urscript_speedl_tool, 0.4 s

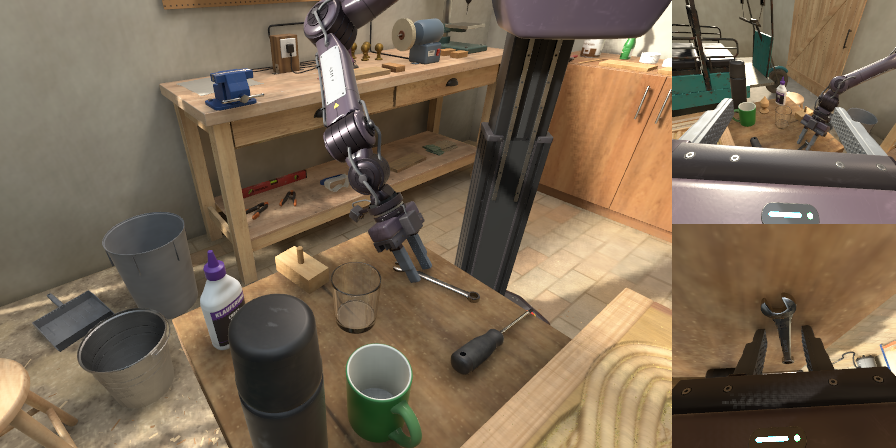R 151 471 555, 46 82 -35, 61 0 79, 38. L 477 104 462, -99 10 -9, -9 -2 100, 110. Camera 486, -1 55 84, 100 2 0

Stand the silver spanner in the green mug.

speedl(in_tool([-0.001, -0.001, -0.001, 0.01, 0.00, 0.01]), a=5) # right
rq_move(254) # right
speedl(in_tool([0.000, 0.000, 0.000, 0.00, 0.00, 0.00]), a=5) # left
rq_move(0) # left
